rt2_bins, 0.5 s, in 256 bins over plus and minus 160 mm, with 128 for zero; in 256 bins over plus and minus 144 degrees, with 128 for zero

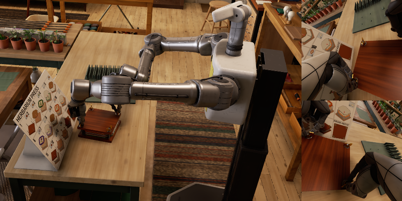R 567 -15 84, -23 12 -97, 85 -46 -26, 0, tips 16 37 134, 19 57 133, 7 48 68, -11 47 60. L 699 133 84, -18 18 -97, -70 67 25, 0, tips 17 -41 133, 17 -66 136, 7 -49 68, -11 -46 60. Base. Camera 146 1366 1107, 15 -82 -55, -98 -21 6

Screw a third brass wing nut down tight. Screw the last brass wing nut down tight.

0 127 128 128 128 128 118 255 130 135 125 129 120 125 128 128 128 128 128 128 127 128 128 128 128 118 255 127 132 130 127 125 129 128 128 128 128 128 128 128 128 128
